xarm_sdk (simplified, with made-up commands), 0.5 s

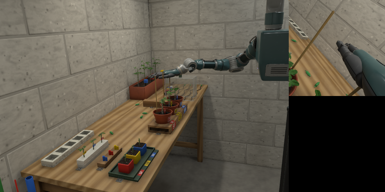R 630 -172 185, 42 22 -88, 78 40 48, 29, tips 56 104 74, 27 143 97, 4 153 102, -18 145 97, -40 123 85. Base. Camera 216 1255 549, 34 -90 -27, -94 -34 -6
arm.set_servo_cartesian([630.1, -171.6, 185.0, 151.6, -0.1, 117.4])
arm.set_gripper_position(260)
arm.move_thumb(56.1, 104.1, 73.8)
arm.move_index(26.6, 143.3, 97.1)
arm.move_middle(4.3, 153.5, 102.0)
arm.move_ring(-18.0, 144.6, 97.3)
arm.move_little(-39.7, 122.7, 85.1)
base.move(0.0, 0.0, 0.0)

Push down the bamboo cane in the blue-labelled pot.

arm.set_servo_cartesian([631.5, -171.4, 206.6, 151.5, -0.6, 117.4])
arm.set_gripper_position(257)
arm.move_thumb(55.8, 104.5, 73.0)
arm.move_index(26.7, 143.4, 97.0)
arm.move_middle(4.4, 153.2, 102.3)
arm.move_ring(-18.0, 144.2, 97.7)
arm.move_little(-39.4, 123.3, 84.7)
base.move(0.0, 0.1, 0.0)
